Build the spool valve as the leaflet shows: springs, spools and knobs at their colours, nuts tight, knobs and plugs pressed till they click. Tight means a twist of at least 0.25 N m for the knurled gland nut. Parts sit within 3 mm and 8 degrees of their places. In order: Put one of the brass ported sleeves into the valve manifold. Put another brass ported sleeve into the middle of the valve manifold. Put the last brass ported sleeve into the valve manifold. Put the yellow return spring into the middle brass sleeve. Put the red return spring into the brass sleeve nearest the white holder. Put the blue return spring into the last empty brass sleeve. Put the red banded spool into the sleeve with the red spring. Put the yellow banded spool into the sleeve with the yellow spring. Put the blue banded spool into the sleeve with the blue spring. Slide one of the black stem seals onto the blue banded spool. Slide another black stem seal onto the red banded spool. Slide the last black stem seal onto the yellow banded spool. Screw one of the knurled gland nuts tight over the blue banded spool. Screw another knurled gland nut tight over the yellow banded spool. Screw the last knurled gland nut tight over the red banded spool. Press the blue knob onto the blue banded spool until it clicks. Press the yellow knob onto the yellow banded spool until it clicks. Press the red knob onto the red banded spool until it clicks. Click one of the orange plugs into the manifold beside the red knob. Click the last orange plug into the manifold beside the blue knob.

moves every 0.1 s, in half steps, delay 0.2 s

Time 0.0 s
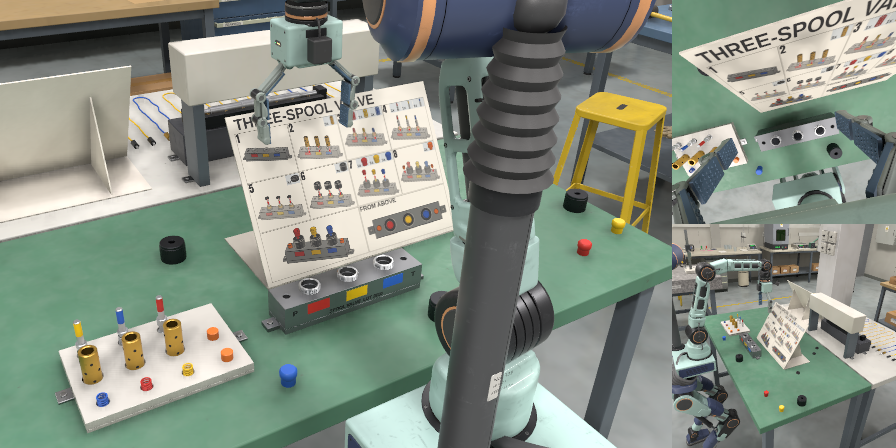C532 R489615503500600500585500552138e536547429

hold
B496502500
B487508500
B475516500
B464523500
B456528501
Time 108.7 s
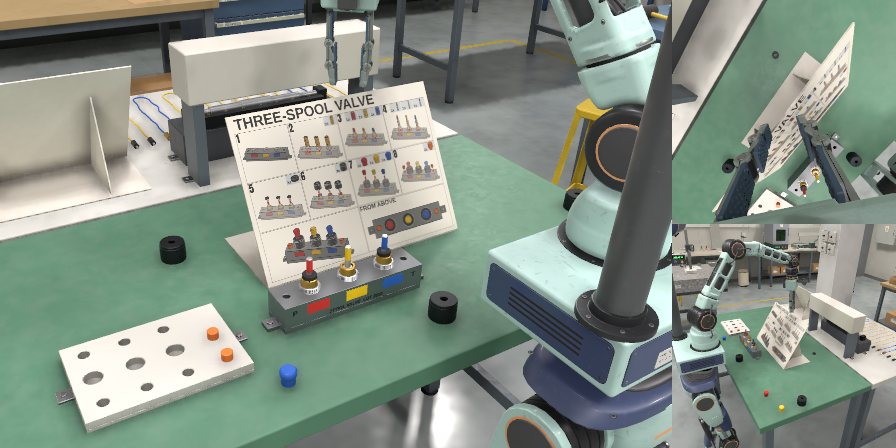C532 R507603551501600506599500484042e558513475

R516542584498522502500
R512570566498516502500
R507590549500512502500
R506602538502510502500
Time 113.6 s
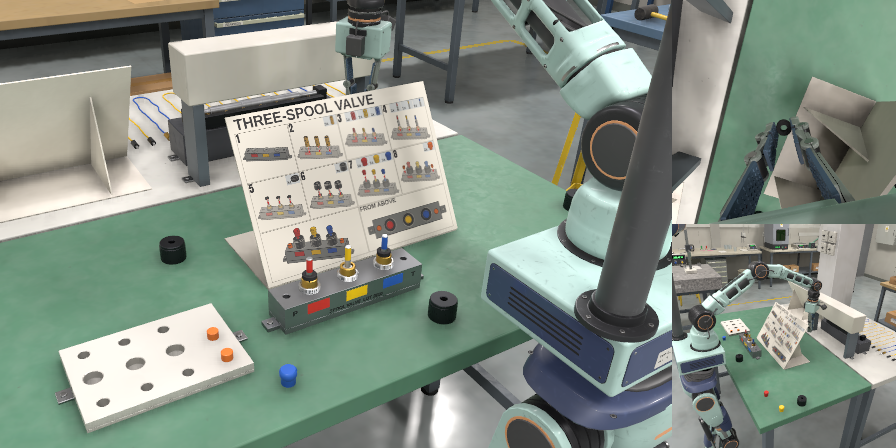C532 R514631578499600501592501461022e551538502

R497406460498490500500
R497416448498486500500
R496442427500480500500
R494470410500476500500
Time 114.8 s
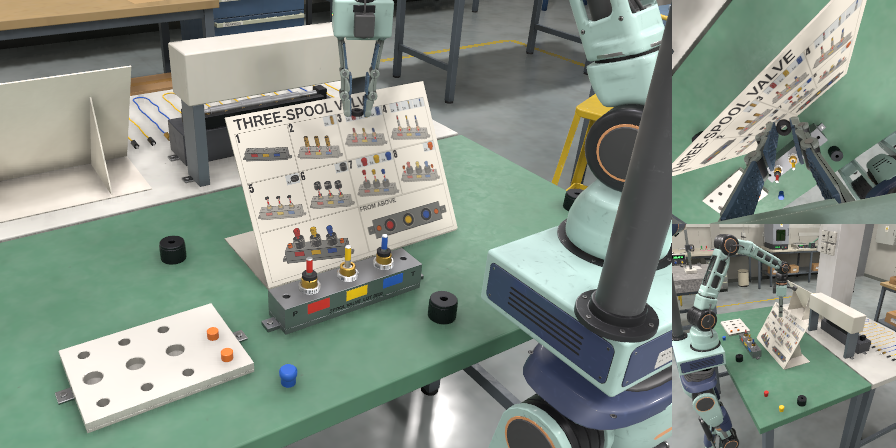C532 R511613528499600501600500508022e564508468

R493550404498474500500
R493550404500474498500
R493550404500472500500
R493552406498474500500
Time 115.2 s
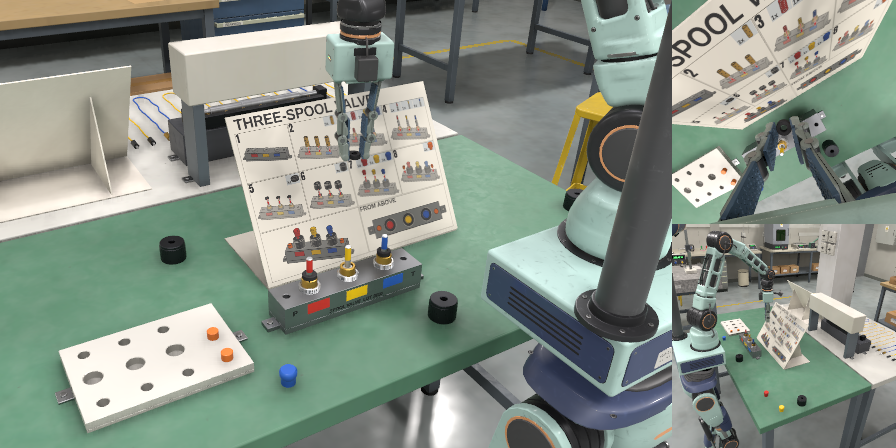C532 R509624507500600501596500528022e566505461

R494554410498476500500
R494552419500478500500
R497546442500484500500
R499536467498490500500
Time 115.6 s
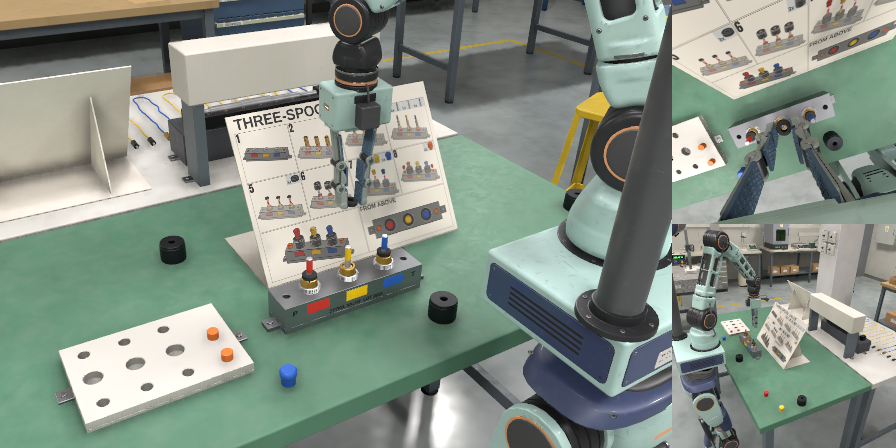C532 R508637485500600501588500548022e564505456

R499520487
hold
hold
hold
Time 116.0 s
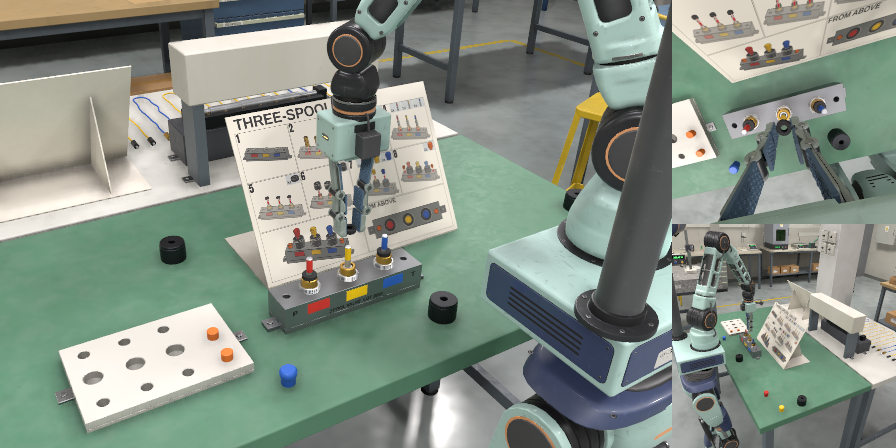C532 R507642480500600500586500552022e561506456

R500514498
R499528496
R498530498
R500526498
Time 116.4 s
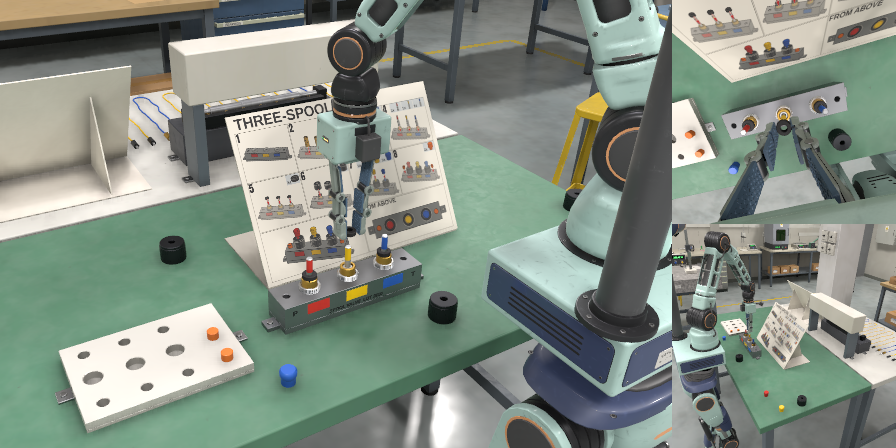C532 R508644480500600500586500551022e560506456

R500522500500500500500
R500522500
R500530500
R500538500
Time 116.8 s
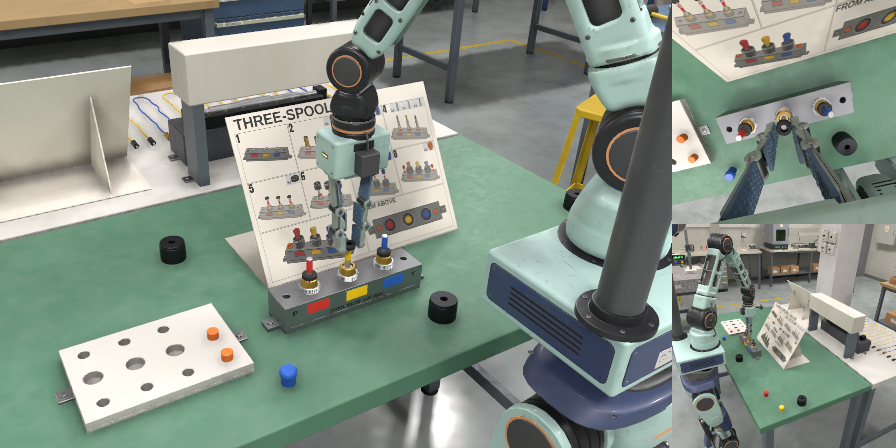C532 R507649480500600500586500551022e556508458

R500534500
R500526500
hold
R500504500
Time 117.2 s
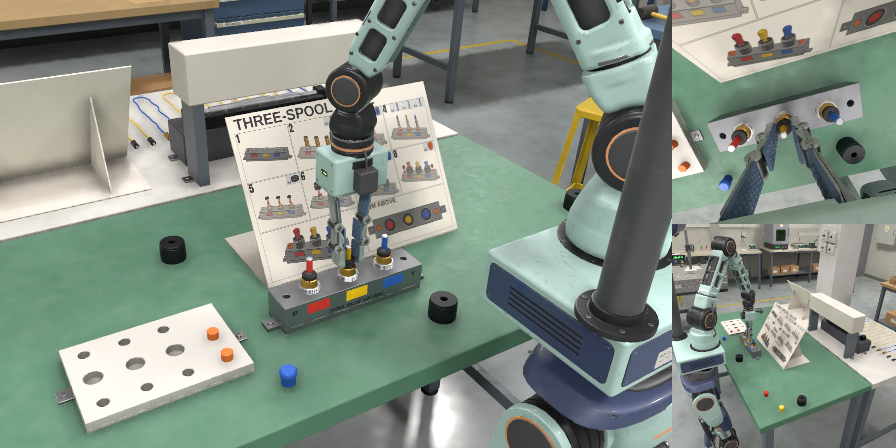C532 R507657480500600500586500551023e551512460

R500500500500500500506
hold
hold
hold
R500500500500500500511
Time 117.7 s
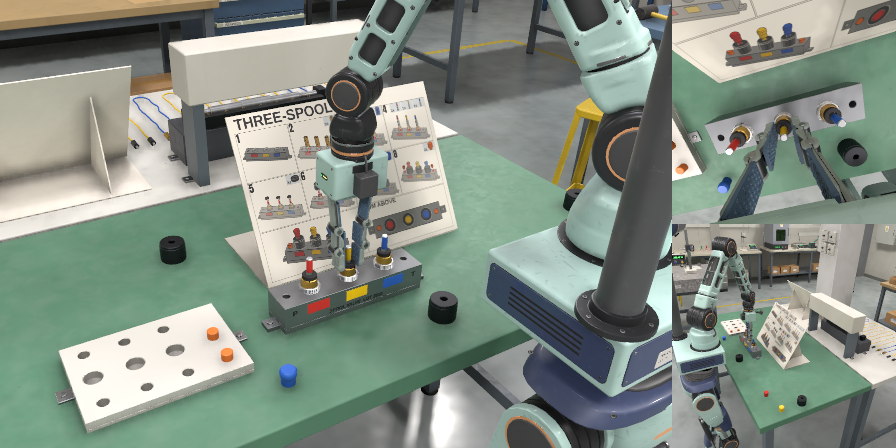C532 R507658480500600500586500551023e550512461

hold
hold
hold
hold
hold
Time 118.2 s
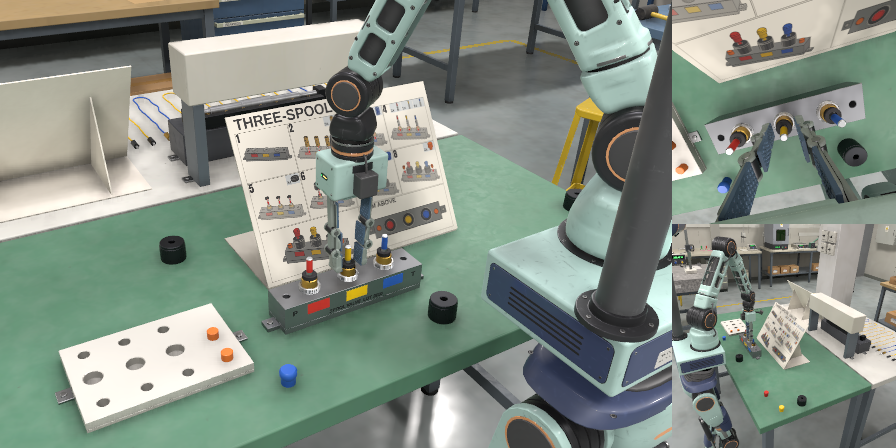C532 R507658480500600500586500551034e550512461

R500482500
R503460503
R518446512
R535446524
R561460540
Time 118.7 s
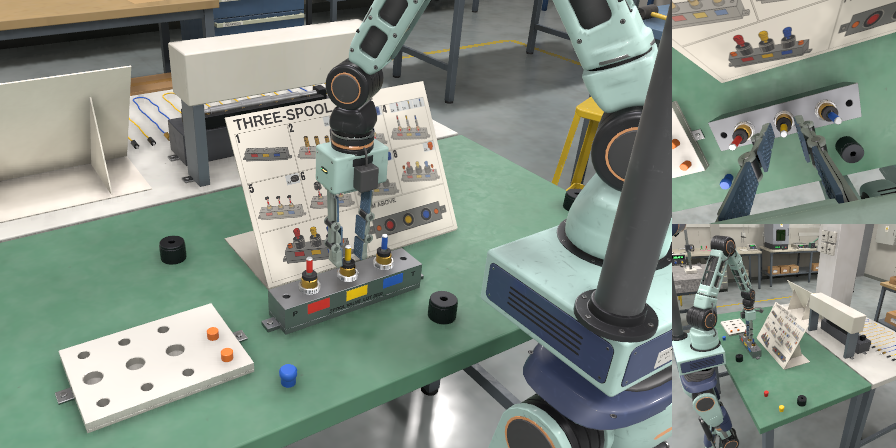C532 R508653480500600500586500551034e553510460

R578480555500500500530
R589496561
R590502563
R590506563
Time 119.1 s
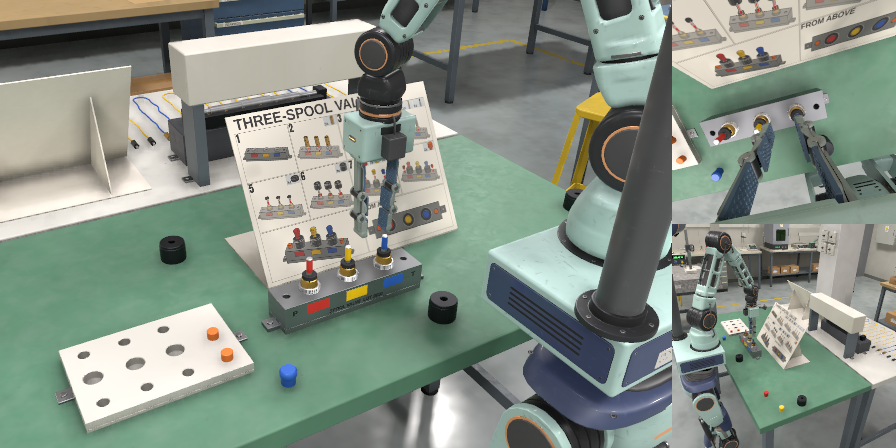C532 R520645488500600500586500552037e565505459

R590510563
R591514562
R590514563
R591514562
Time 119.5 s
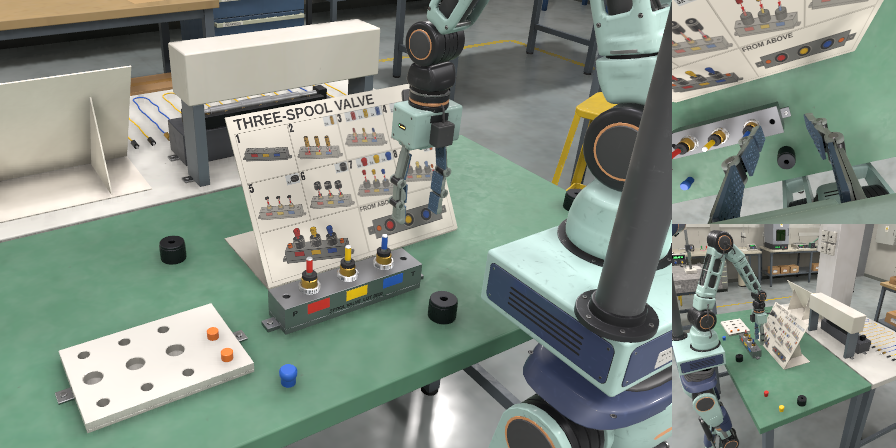C532 R539646502499600500586501552064e573504464

R592514564
R592514564
R590514563
R589514561
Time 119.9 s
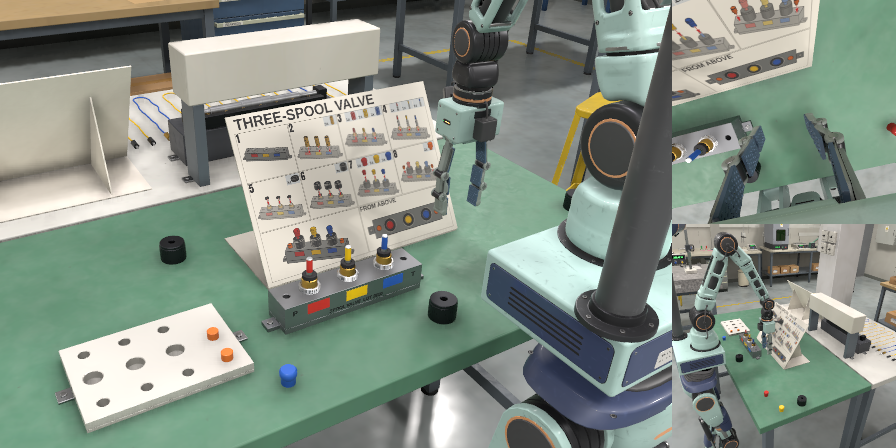C532 R559649515499600499586501552064e578505472

R591514562
R593514562
R590514563
R590512563
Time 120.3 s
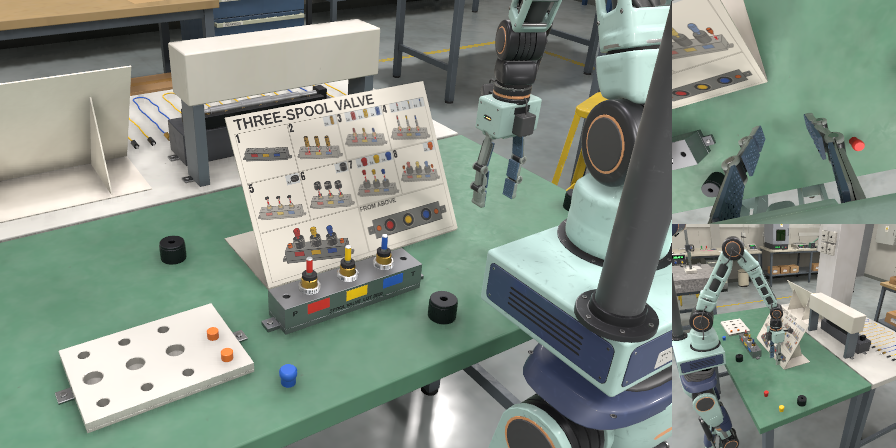C532 R581653531499600499586501552064e587510484

R591512562
R591514562502500498500
R590514563
R590514563
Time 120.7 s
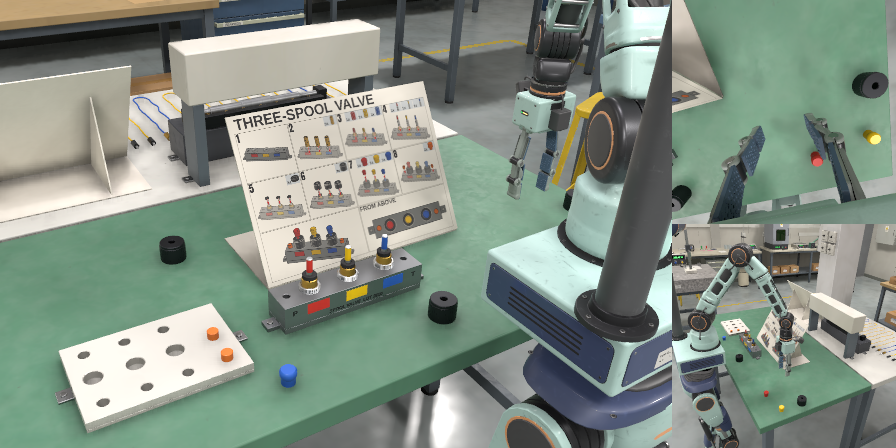C532 R598655543499600499586501552064e594514491

R591514562
R583518558
R572522551
R551524536
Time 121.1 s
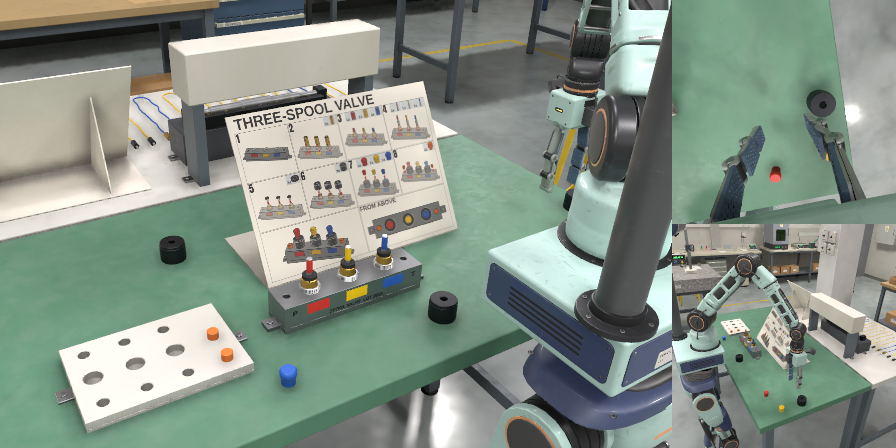C532 R618658557499600499586501552064e604522501

R529522519
R511514507
hold
R500500500
